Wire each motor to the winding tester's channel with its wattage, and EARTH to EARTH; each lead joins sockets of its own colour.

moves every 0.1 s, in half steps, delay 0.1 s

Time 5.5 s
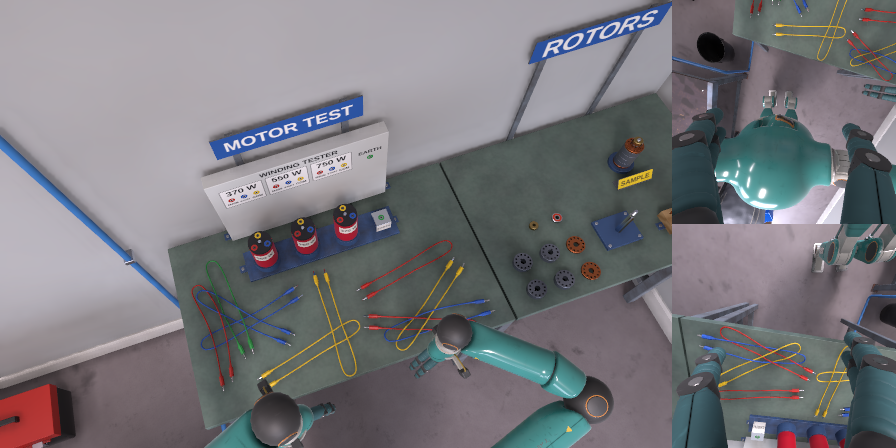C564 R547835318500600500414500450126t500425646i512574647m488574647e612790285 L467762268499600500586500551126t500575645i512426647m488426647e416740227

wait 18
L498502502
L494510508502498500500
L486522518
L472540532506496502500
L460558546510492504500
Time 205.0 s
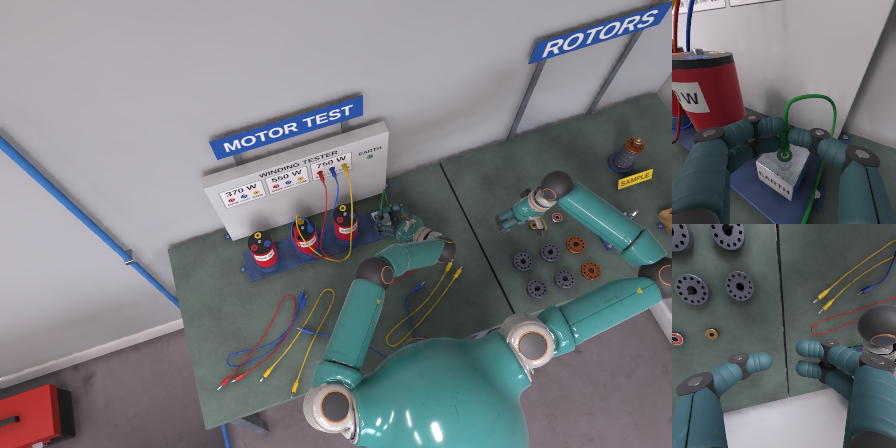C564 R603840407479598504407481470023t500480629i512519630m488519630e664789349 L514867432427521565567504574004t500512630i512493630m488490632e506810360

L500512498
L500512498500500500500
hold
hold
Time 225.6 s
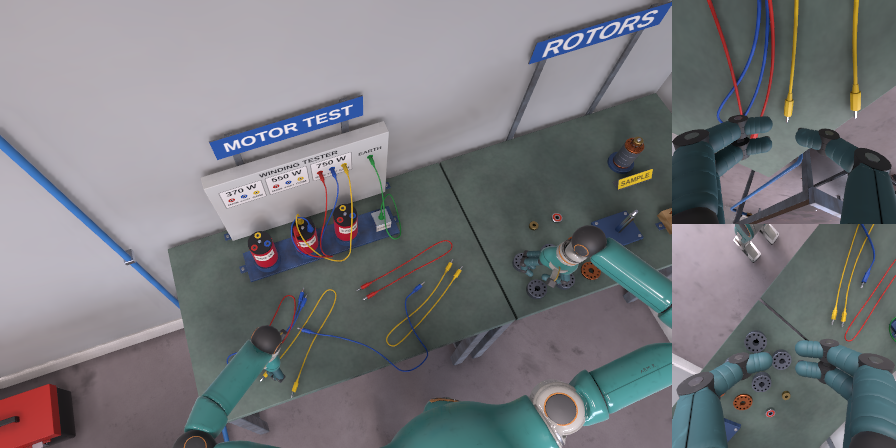C564 R614840371478598503413479545022t500480630i512519630m488519631e675787312 L430873317481598490577508437022t500520629i512481630m488481630e413788259

L504530500500502500500
L504544502500504502500
L506550502500504502500
L506542504
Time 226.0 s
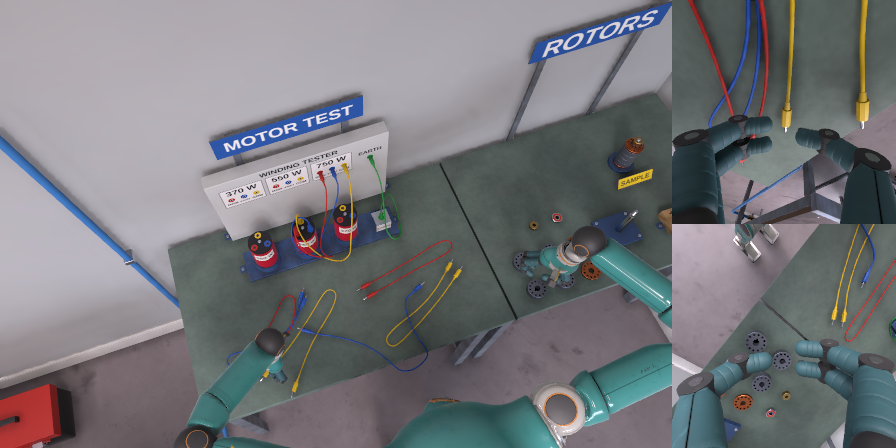C564 R614840371478598503413479545022t500480630i512519630m488519631e675787312 L431880317480597490576509435022t500520629i512481630m488481630e413790262

L504532504500502500500
L500524500
L498518496
L496514496
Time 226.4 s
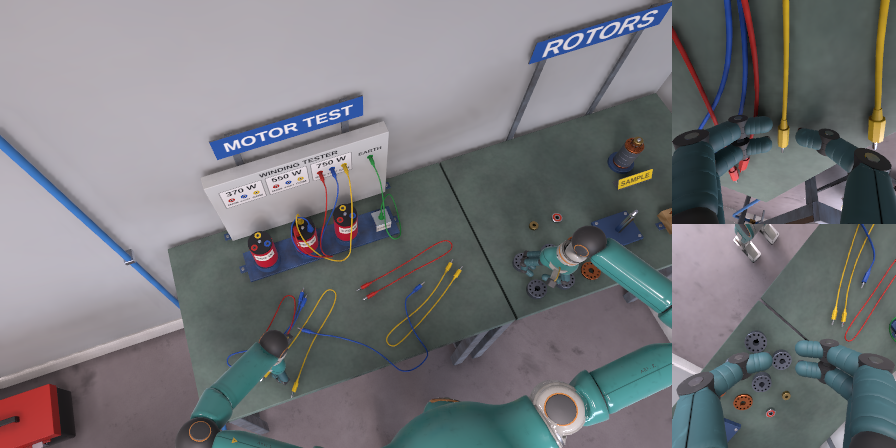C564 R614840371478598503413479545022t500480630i512519630m488519631e675787312 L432887317480597490575509434022t500520629i512481630m488481630e413792265

L498508498
L498506498
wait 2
L498504500t500498501i500501500m500501500
Lt500494501i500504501m500505500
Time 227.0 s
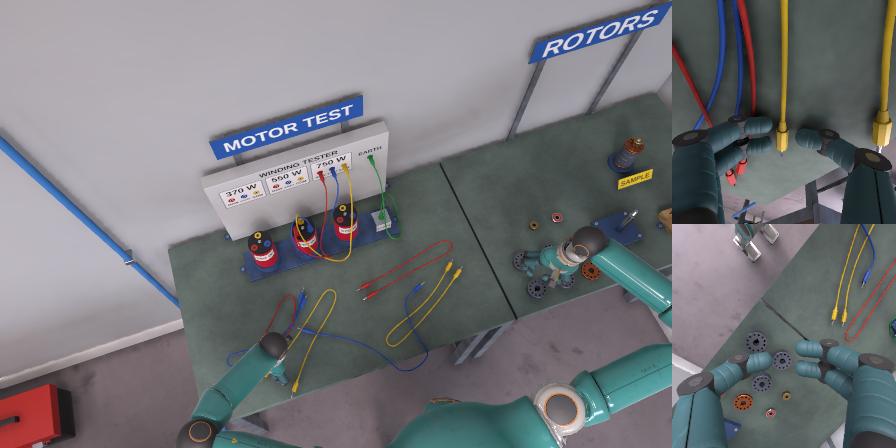C564 R614840371478598503413479545022t500480630i512519630m488519631e675787312 L431888317480597490575509434022t500520628i512481630m488481630e413793265

L500502500t500495501
Li500504501m500505500
Lt500498500i500505500m500505500
Lt500498500m500505500
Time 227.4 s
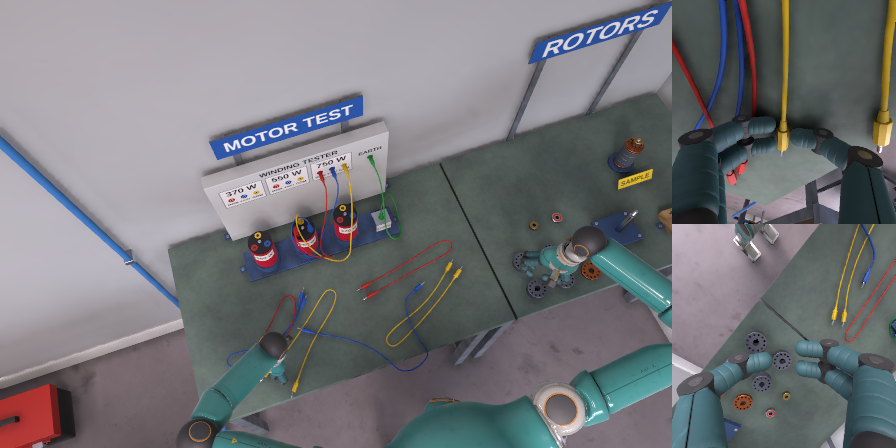C564 R614840371478598503413479545022t500480630i512519630m488519631e675787312 L431888317480597490575509435012t500515629i512484630m488486630e413793265

Lt500497500i500504500m500505500
Li500504501m500499500
Lt500502501i500504501
L500504500t500501500i500500501m500501500
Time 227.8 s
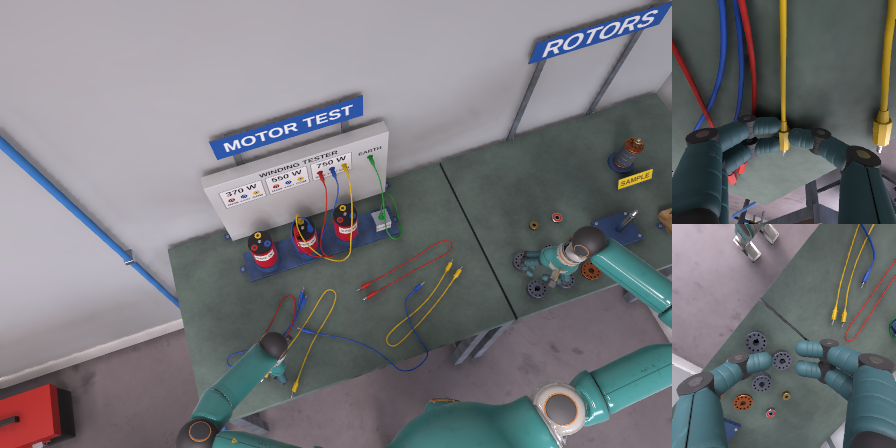C564 R614840371478598503413479545022t500480630i512519630m488519631e675787312 L431888317480597490575509435007t500513629i512489630m488488631e413793265

Lt500497498i500501499m500504498
hold
Lm500503499
hold
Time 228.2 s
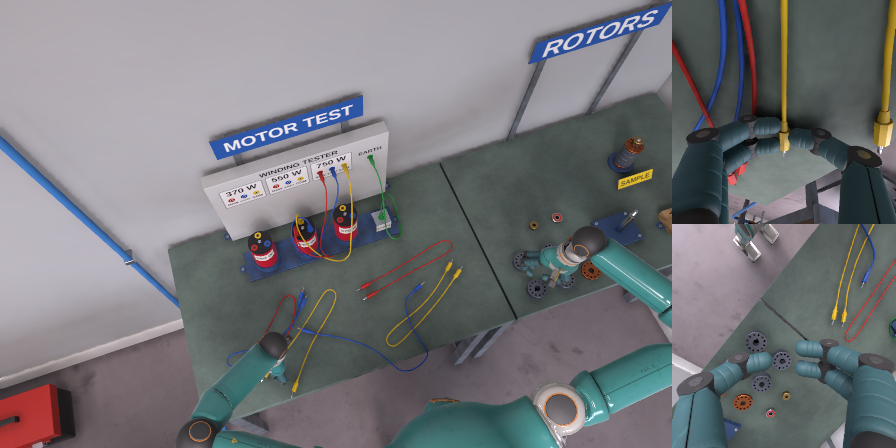C564 R614840371478598503413479545022t500480630i512519630m488519631e675787312 L431888317480597490575509435006t500513629i512489629m488489630e413793265

hold
L500498500
L500494500
L500484502
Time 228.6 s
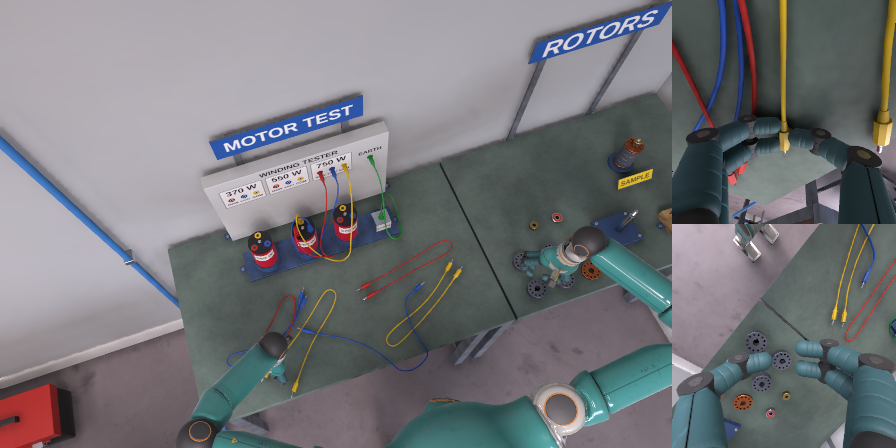C564 R614840371478598503413479545022t500480630i512519630m488519631e675787312 L431888317480597490575509434006t500513629i512489630m488489630e413793265

L500474504i500502500m500503499
L500464510504498498500t500497499
L498458520510498498500t500496498i500503499m500504498
L496456538518496496500i500504498m500505498
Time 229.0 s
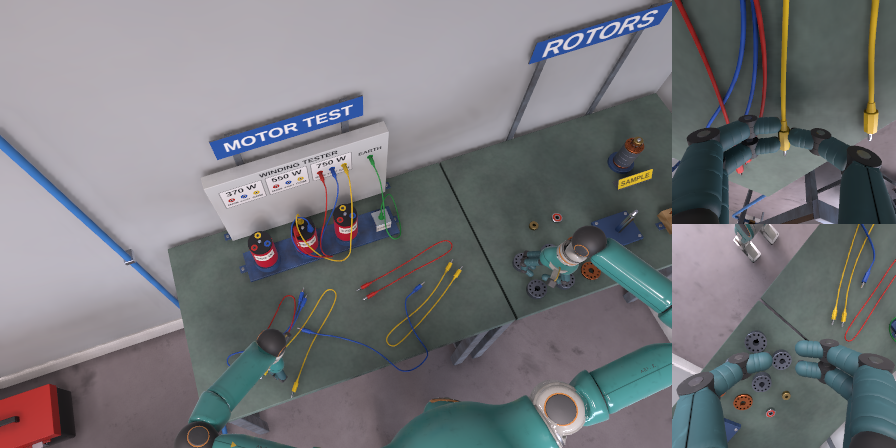C564 R614840371478598503413479545022t500480630i512519630m488519631e675787312 L431882319481598492576510435006t500512629i512489630m488489631e413791263

L493456556524494494500t500495498
L491454572534492492500t500494497i500504498m500506497
L489450582542490488500i500504498
L489446586548490486500t500493496i500505498m500507497
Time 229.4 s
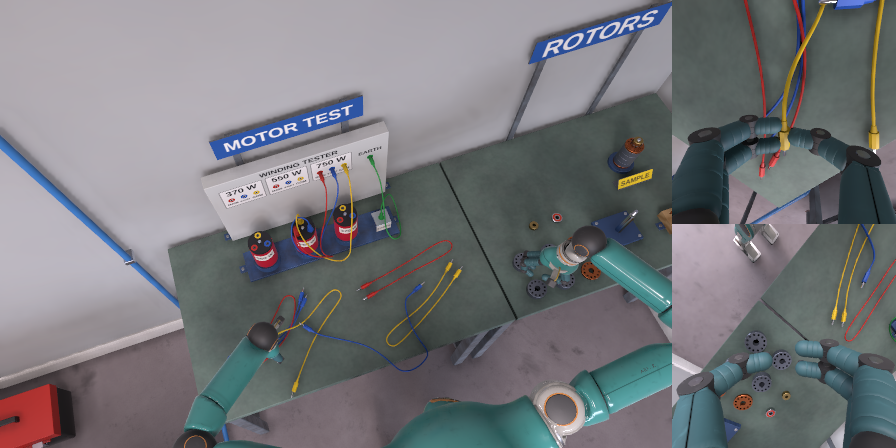C564 R614840371478598503413479545022t500480630i512519630m488519631e675787312 L430872332485598512579519442006t500512629i512490630m488489631e413789260

L489444588550490485500
L489446588552490481500t500492495i500506497m500508496
L489446588552490477500t500491495e500496486
L489448588552490477500i500506497m500509496
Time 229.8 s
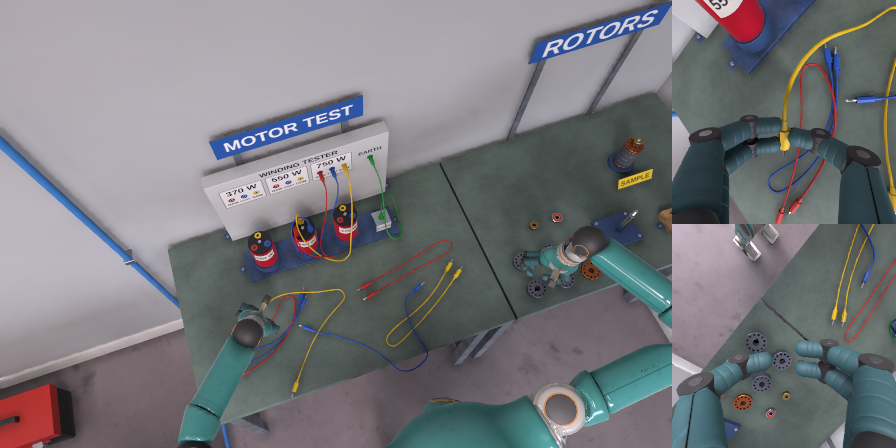C564 R614840371478598503413479545022t500480630i512519630m488519631e675787312 L428860352496588547587527458005t500512629i512490630m488490631e412789255

L489448590552492475500t500490494i500507496m500509495
L489450588552494473500m500510495
L489450590550494471500t500489494i500508496
L491450590548496470500t500489493m500511494
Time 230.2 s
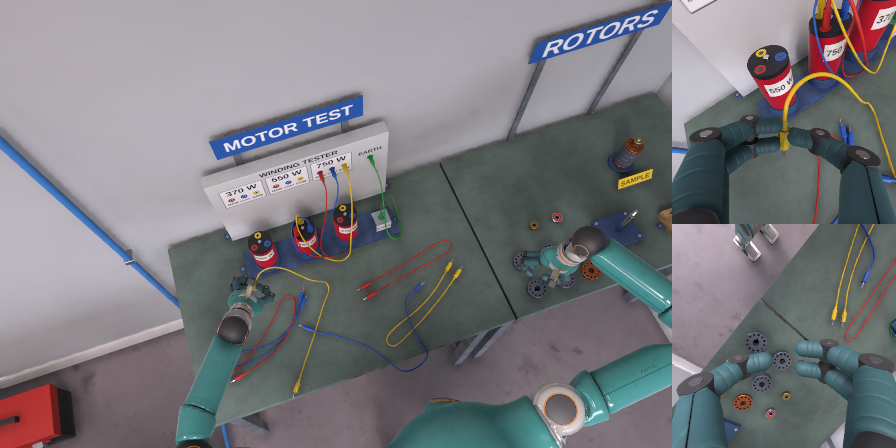C564 R614840371478598503413479545022t500480630i512519630m488519631e675787312 L426847373507564577594522473005t500512629i512491630m488489631e412790255

L491450590544498472500t500488492i500509495
L491456582538500476500
L491464572532500480500t500487491m500512493
L491474566526500482500e500590536
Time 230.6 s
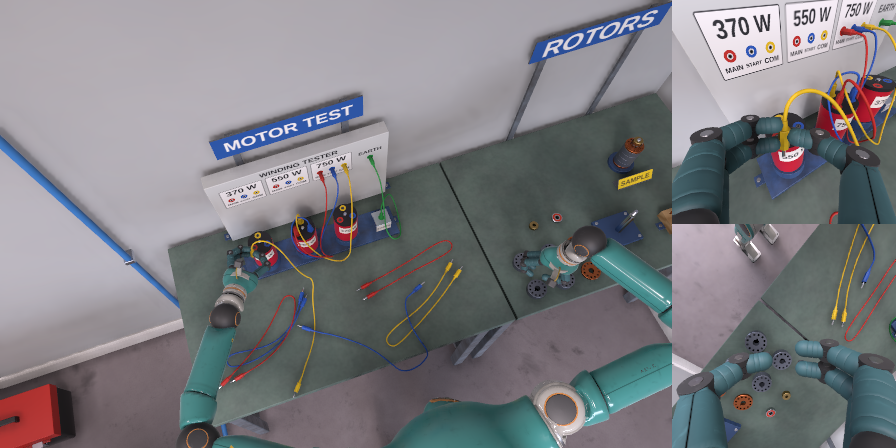C564 R614840371478598503413479545022t500480630i512519630m488519631e675787312 L424837392516536592597511479005t500512630i512491630m488489631e412797264

L495488570524502486500t500486491i500510494m500513493e509598550
L499510570520502488500e521602556
L501516550t500485490i500511493m500514492e522570544
L504518526e514534524
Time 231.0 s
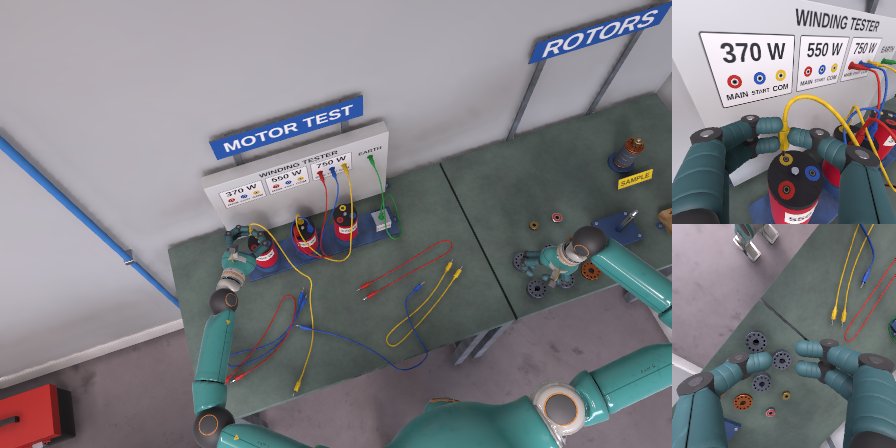C564 R614840371478598503413479545022t500480630i512519630m488519631e675787312 L424836407520519596598503479004t500512630i512491630m488489631e415821276

L504510512t500484489i500512493m500515491e506512512
L504506506
L500502504m500516491
hold
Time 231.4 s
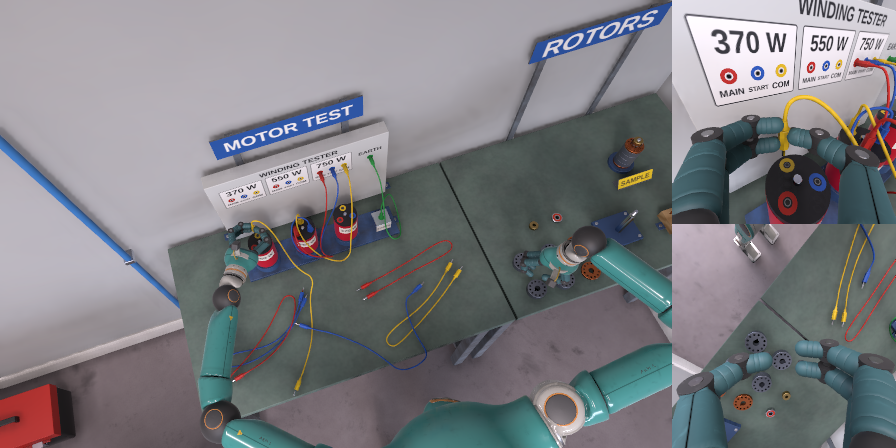C564 R614840371478598503413479545022t500480630i512519630m488519631e675787312 L424838409520519596598504479004t500512630i512492630m488489631e416822278

hold
hold
L502506498502500498500
L504512496502500496500
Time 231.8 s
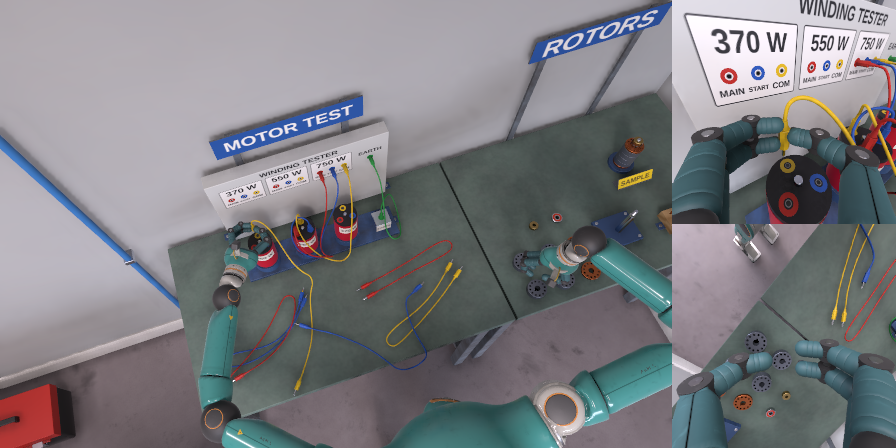C564 R614840371478598503413479545022t500480630i512519630m488519631e675787312 L424838409520518596598504479004t500512630i512492630m488489631e416824278

L506516498502500496500
L504514498
L502516498
L500514500
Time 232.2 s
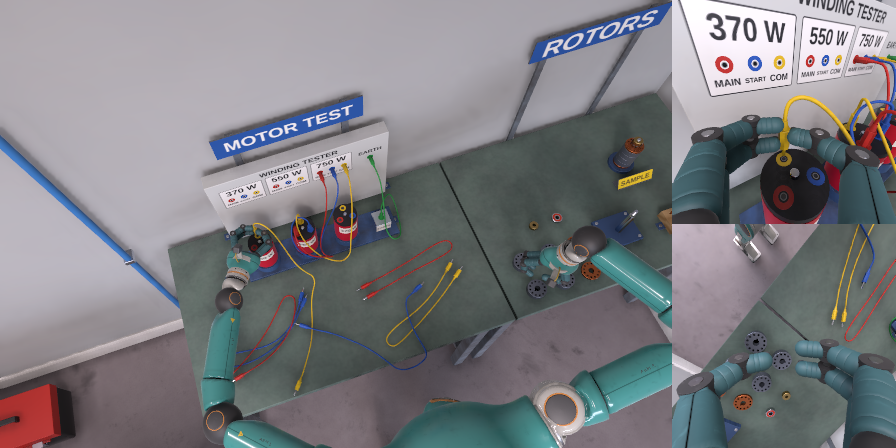C564 R614840371478598503413479545022t500480630i512519630m488519631e675787312 L425841409520517596598502479004t500512630i512492630m488489631e416826277

L500512500
L500512500
L500512500
L500514500t500482487i500513492m500517490
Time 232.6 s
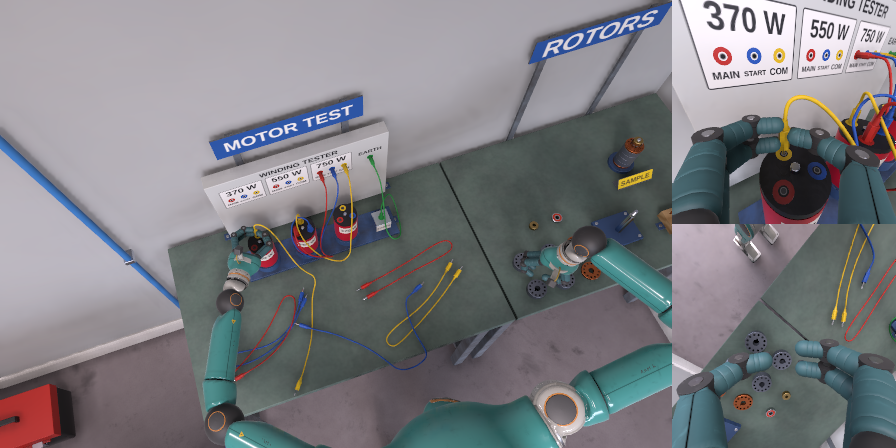C564 R614840371478598503413479545022t500480630i512519630m488519631e675787312 L425843409520517597598502479004t500512630i512492630m488490631e417829277

Lt500480485i500514491m500518489
Lt500478483i500516489m500520487
Lt500478482i500517489m500521487
hold
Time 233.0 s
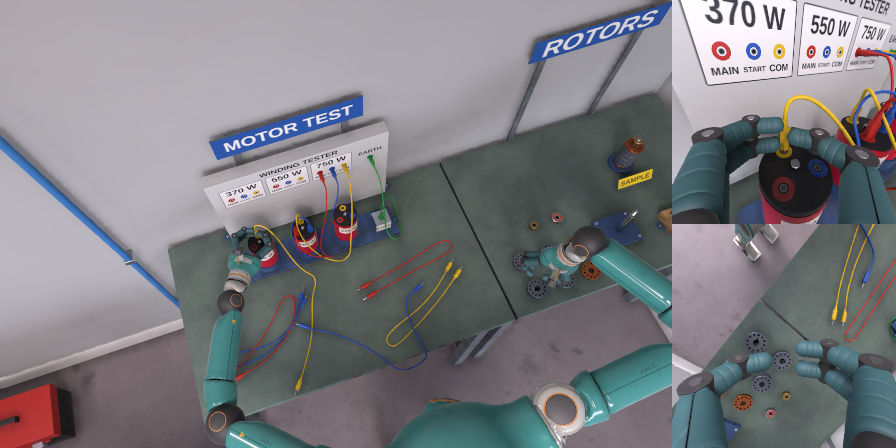C564 R614840371478598503413479545022t500480630i512519630m488519631e675787312 L425844409520517597598502479004t500512630i512492630m488489631e417830277

hold
L498510502
L498516500
L500520500
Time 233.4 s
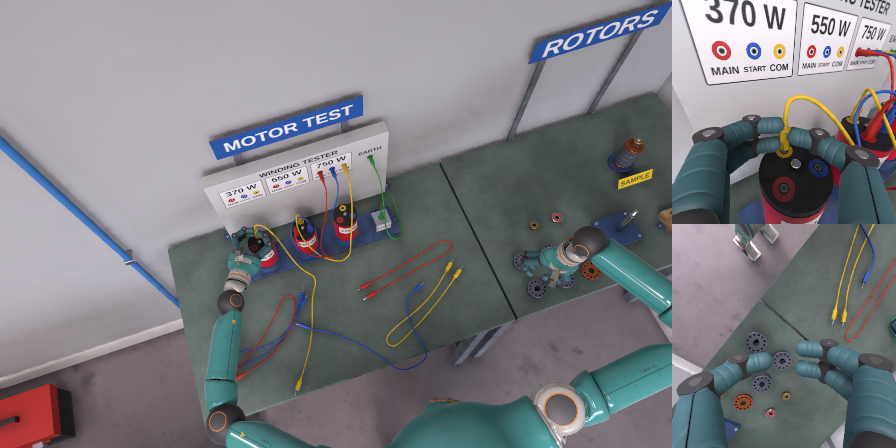C564 R614840371478598503413479545022t500480630i512519630m488519631e675787312 L425845409520516597598502479004t500512630i512492630m488490632e417831277

L500524500
L500526500
L500528500
hold
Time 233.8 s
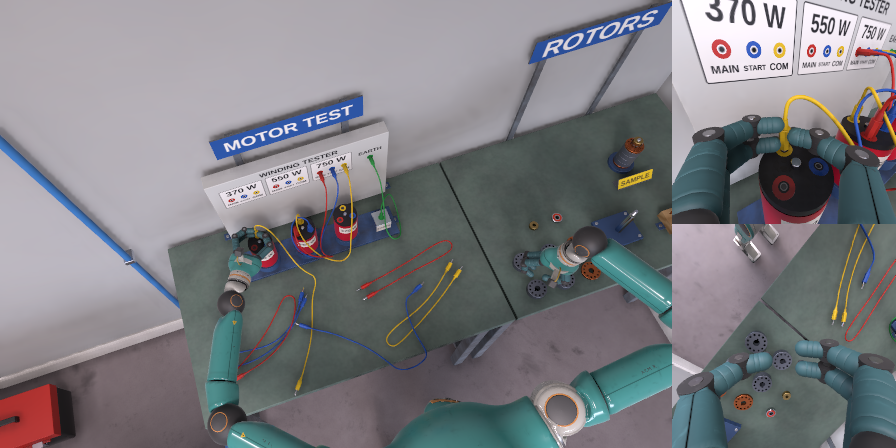C564 R614840371478598503413479545022t500480630i512519630m488519631e675787312 L425845409520516597598502480004t500512630i512492630m488490632e418832277

hold
L498518500498500500500
hold
hold
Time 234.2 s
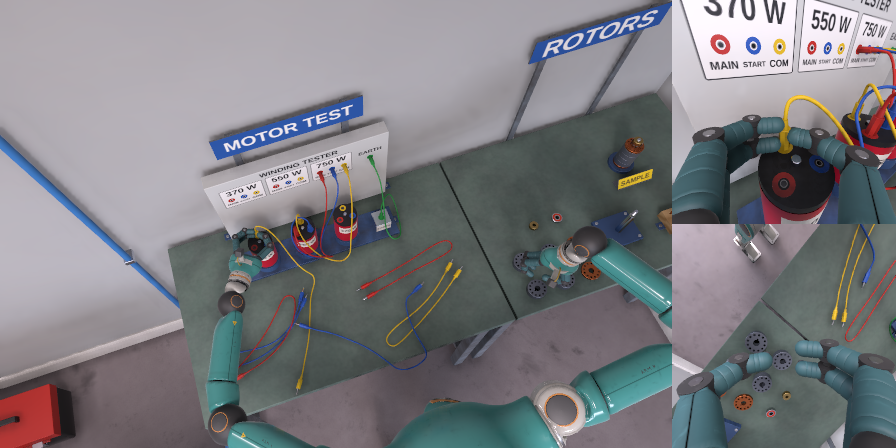C564 R614840371478598503413479545022t500480630i512519630m488519631e675787312 L425846409520516597598502480004t500512630i512492630m488490632e418832277

L500510500
L500504500
L500500502
L500496502
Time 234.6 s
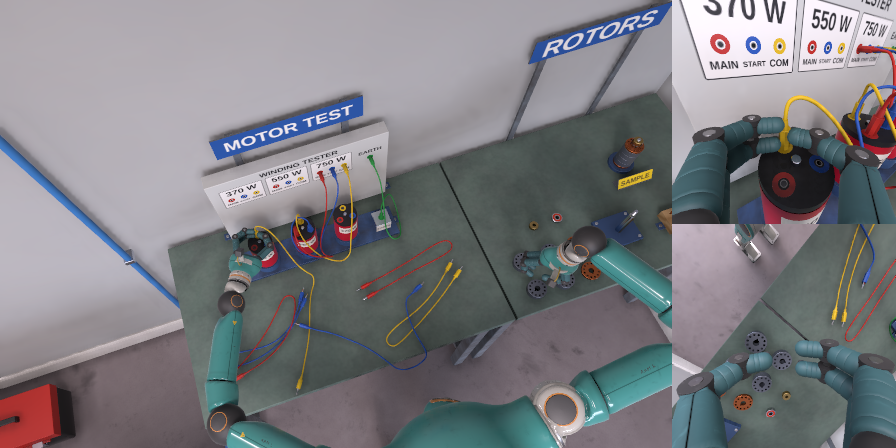C564 R614840371478598503413479545022t500480630i512519630m488519631e675787312 L425846409520517597598502480004t500512630i512492630m488490632e417831277

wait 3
L500498500t500479483i500515489m500519487
Lt500488491i500506495m500510493
L498496498t500501498i500496499m500498498
L498492492t500505500i500492500m500494499
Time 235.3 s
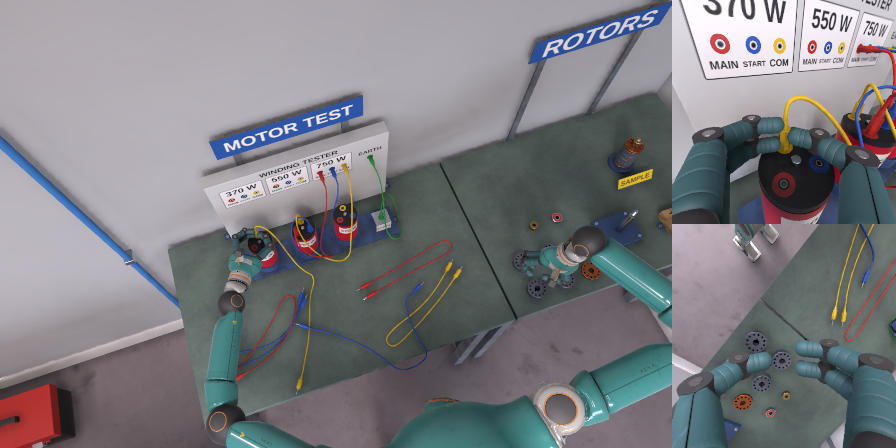C564 R614840371478598503413479545022t500480630i512519630m488519631e675787312 L425846409520517597598502479004t500512630i512492630m488490632e417831277

L496486482t500506500i500492501m500494499
L494488472i500495501m500496500
L492480464t500505499i500495500m500495500
L494468456498500500500
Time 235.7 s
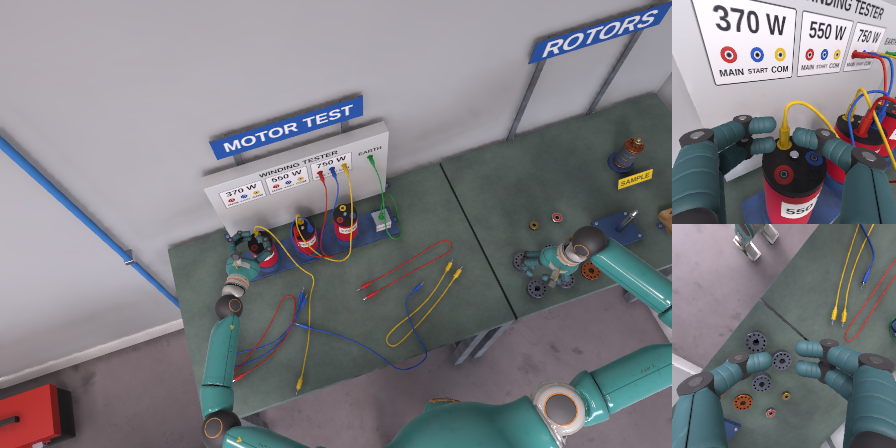C564 R614840371478598503413479545022t500480630i512519630m488519631e675787312 L424843404520517597598502480016t500517630i512484630m488484630e415828273

L503456446490500504500t500502500
L511454438480500508500
L513462436476498508500e492368456
Re500496498 L515476438478498506500e502404456
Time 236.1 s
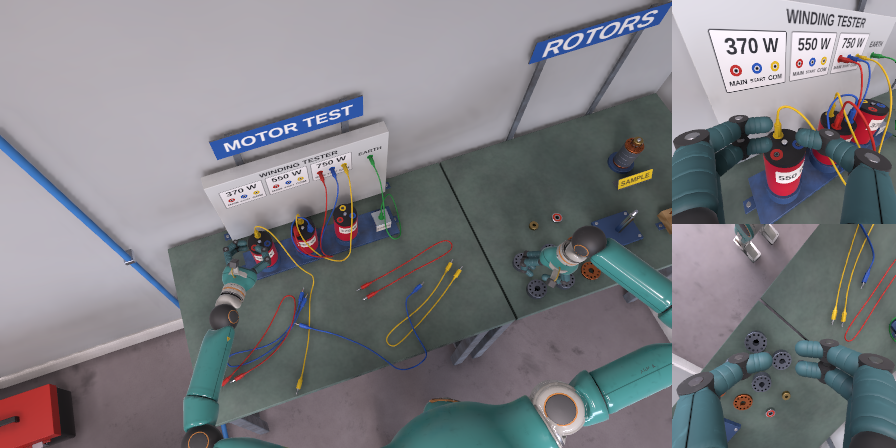C564 R614840371478598503413479545022t500480630i512519630m488519631e675787312 L425834392518526595598504480022t500520629i512481630m488481630e411809264

L519484442478498506500
L521484438474498506500
L527478420466498510500
L535482402458498514500
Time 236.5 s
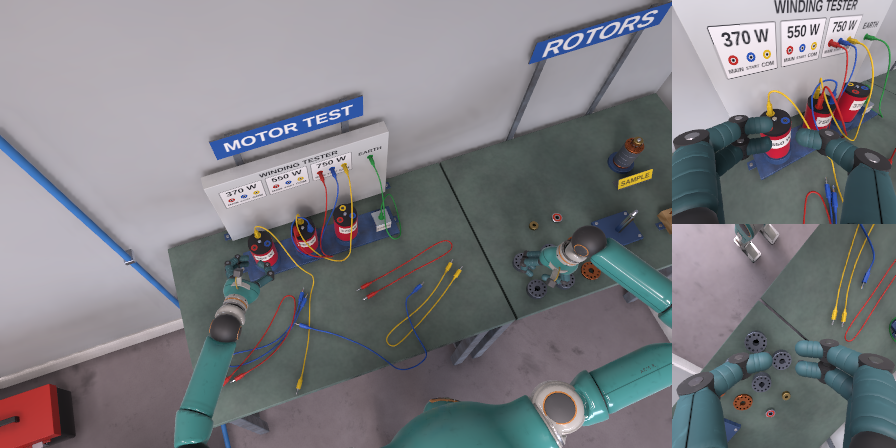C564 R614840371478598503413480545022t500480630i512519630m488519631e675786312 L429830378515544589598505481022t500520630i512481630m488481630e411792254

L539490394454498514500
L539502394452500514500
L537516398450500513500
L537530402450500513500
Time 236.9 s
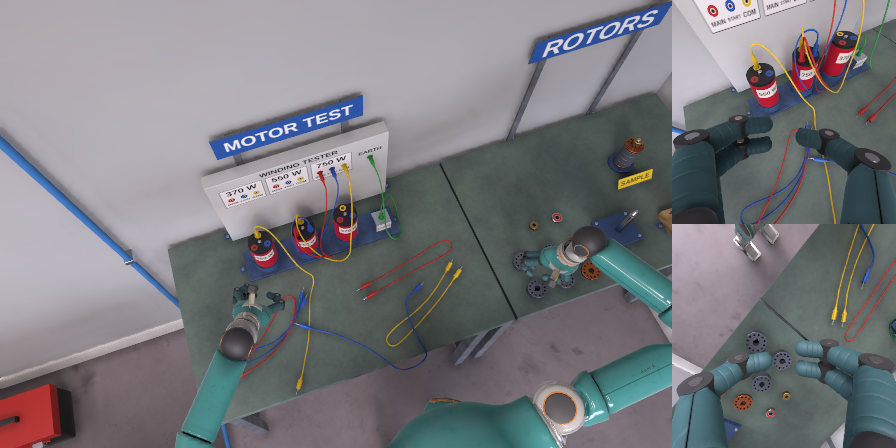C564 R614840371478598503413479545022t500480630i512519630m488519631e675786312 L436829355507572569598509480022t500520630i512481630m488481630e413787242

L535546408448500513500
L535558414448500513500
L533570422448502513500
L529580428450502511500e498504546
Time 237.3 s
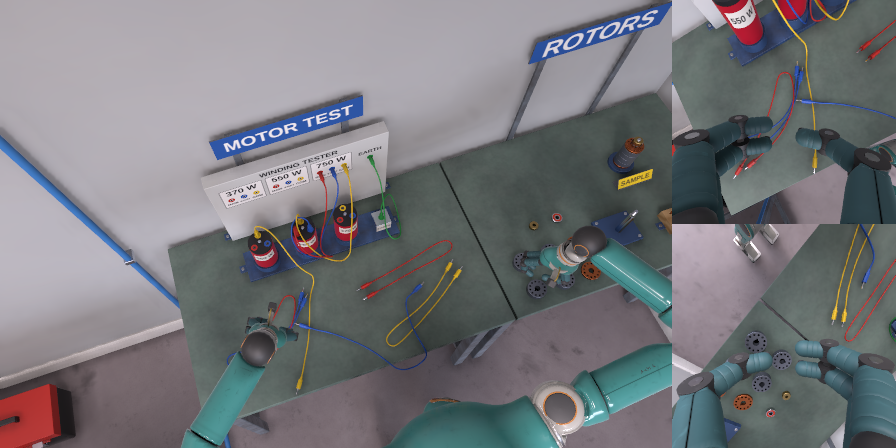C564 R614840371478598503413479545022t500480630i512519630m488519631e675786312 L443840334498592538597512477022t500520630i512481630m488481630e413786243

L527584430452500510500
L527584430454500510500
L527586428456500510500
L525584434462500508500
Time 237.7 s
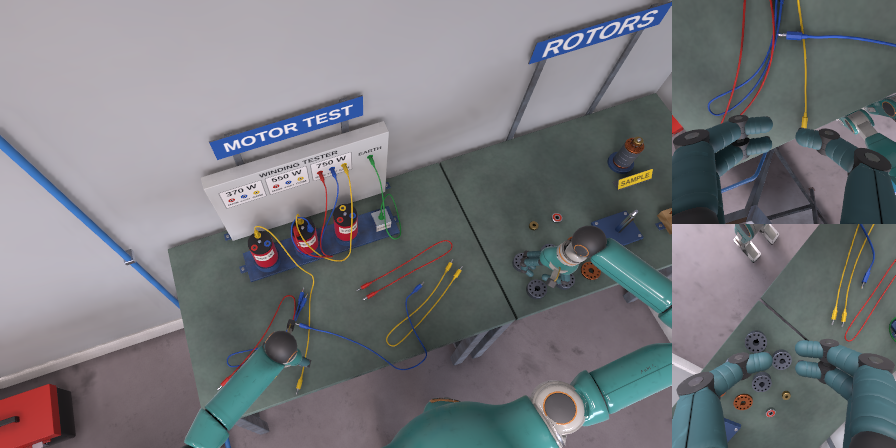C564 R614840371478598503413479545022t500480630i512519630m488519631e675786312 L449858318490599504596511473022t500520630i512481630m488481630e412788253

L520580452468500506500
L514570470476500504500
L506552486
L502532494e502504510
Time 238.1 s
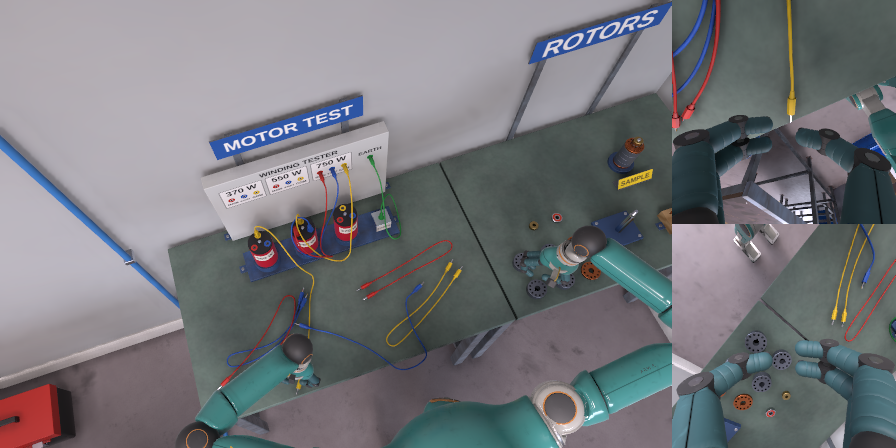C564 R614840371478598503413480545022t500480630i512519630m488519631e675786312 L452876308486598483595508470022t500520630i512481630m488481630e412796265

L500516498500500500500e502498506
hold
L500502502
L500500502
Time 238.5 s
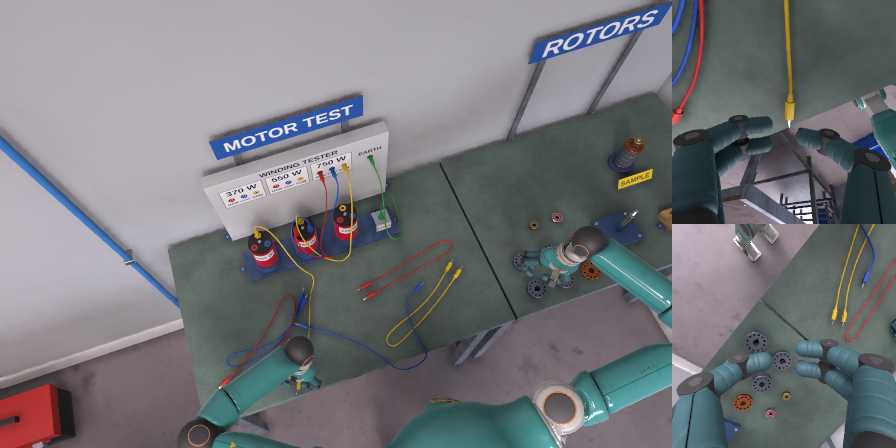C564 R614840371478598503413479545022t500480630i512519630m488519631e675787312 L452878307486597483595509470022t500520630i512481630m488481630e412796265

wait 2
L500502502
L504512506500498500500
L506520510
L508526512500496502500
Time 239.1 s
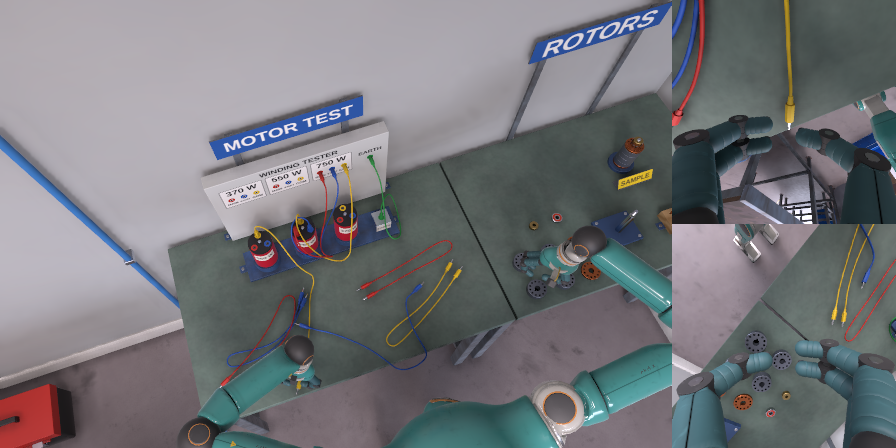C564 R614840371478598503413479545022t500480630i512519630m488519631e675787312 L453879308486598483595508471022t500520630i512481630m488481630e413796267

L508528512
L504528508500498500500
L500528500
L500526496
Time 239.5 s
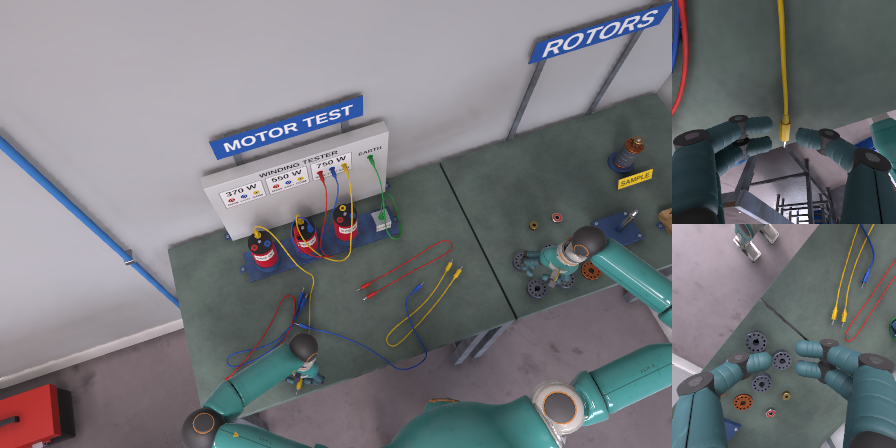C564 R614840371478598503413479545022t500480630i512519630m488519631e675787312 L454885310486597482596509473022t500520630i512481630m488481630e413800271

L498520494
L498512496
L498508496
Li500500501
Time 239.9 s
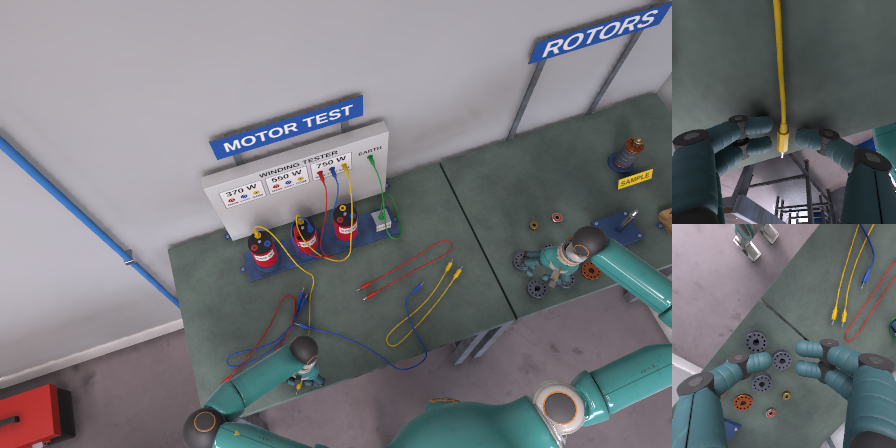C564 R614840371478598503413479545022t500480630i512519630m488519631e675787312 L454888310486598483596509473022t500519628i512481630m488481630e413801271

L498506498t500501502
L498504500
Lt500496502i500504501m500505500
L498502500
Lt500496501i500505500m500505500
Lt500497500i500505500m500505500
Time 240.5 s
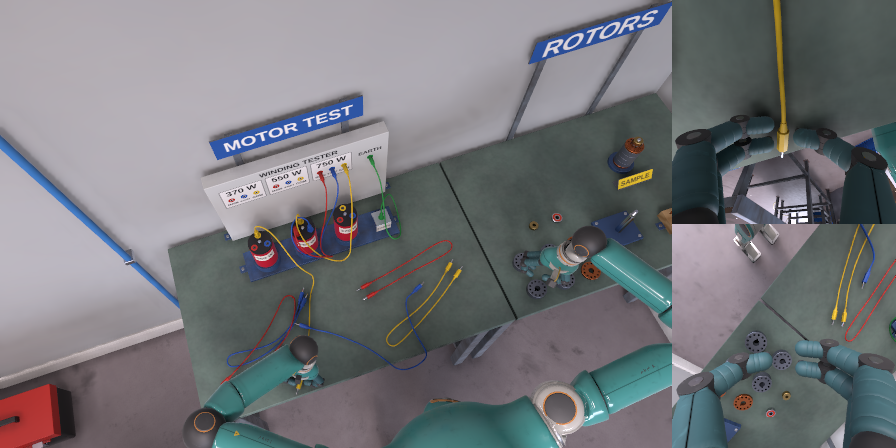C564 R614840371478598503413479545022t500480630i512519630m488519631e675787312 L454888310486598483596509473015t500516629i512484630m488485630e413801271

Li500505500m500505500
L500502500t500498500m500505500
Lt500497501i500504501m500505500
L500502500t500502501i500504501m500499500
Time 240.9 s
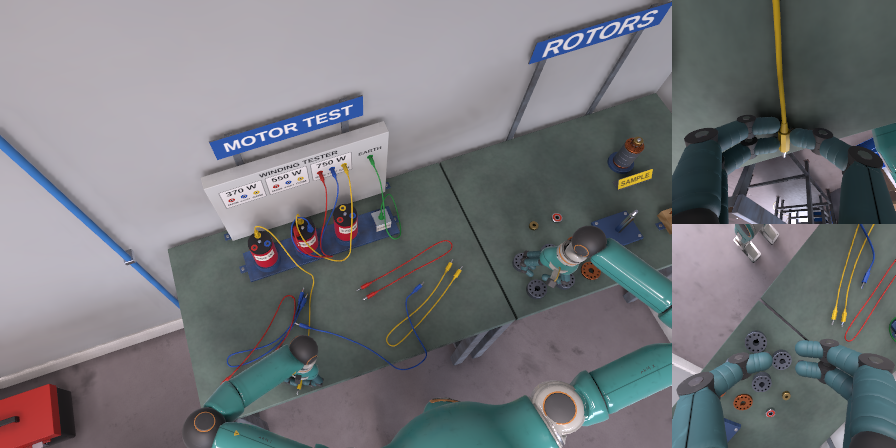C564 R614840371478598503413479545022t500480630i512519630m488519631e675787312 L454888310486597483596509473008t500514629i512488630m488489631e413801271

Li500504501m500499500
Lt500498498i500501499m500503498
Lt500493497i500503498m500507497
Lt500490495i500505497m500509496
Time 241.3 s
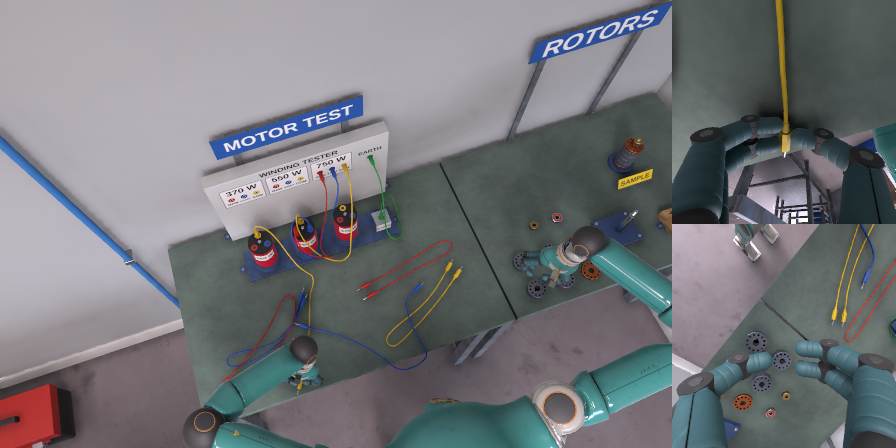C564 R614840371478598503413479545022t500480630i512519630m488519631e675787312 L454888310486597483596509473008t500515629i512491630m488489631e413801271

hold
hold
L500498500t500489494i500507496m500510495
L500492500t500483489i500513493m500516491
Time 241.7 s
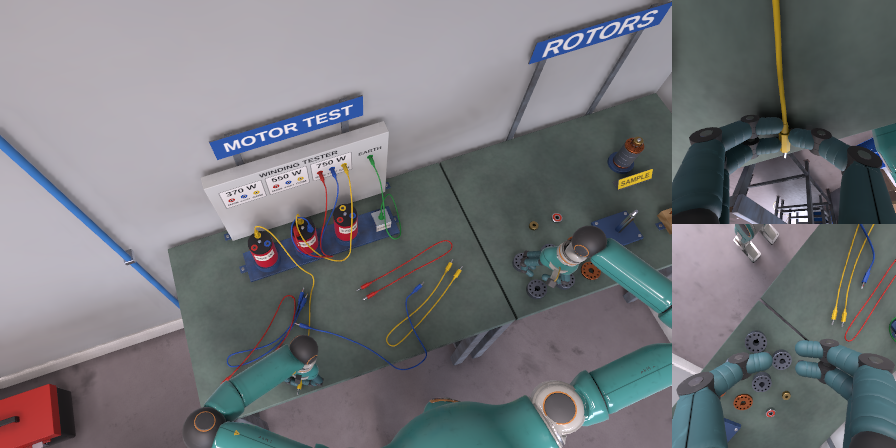C564 R614840371478598503413479545022t500480630i512519630m488519631e675787312 L454888310486597483596509473005t500513629i512491629m488490630e413801272

L500482500t500481486i500515491m500518489
L502474502500498500500t500484489i500512493m500516491
L506464506504488498500i500511494
L510456512508474496500
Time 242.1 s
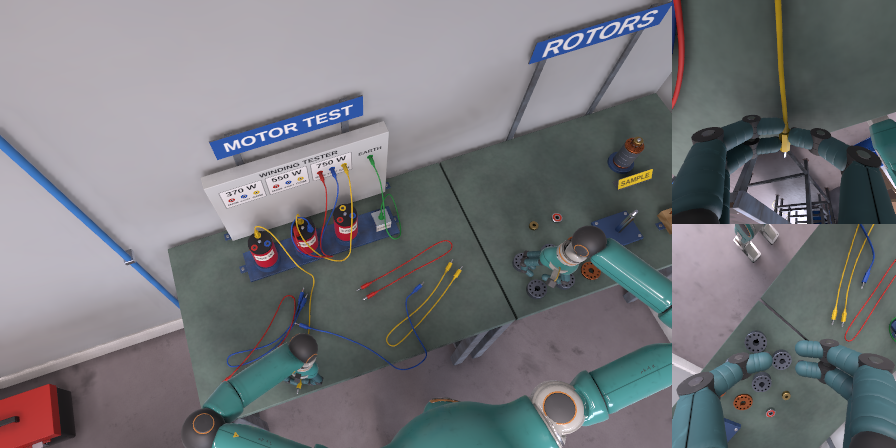C564 R614840371478598503413479545022t500480630i512519630m488519631e675787312 L455883311487598483597509477004t500513630i512492629m488490631e413799270

L514452520512456494500
L520454526514440492500
L522454530514430488500
L522456530514424484500e502478482
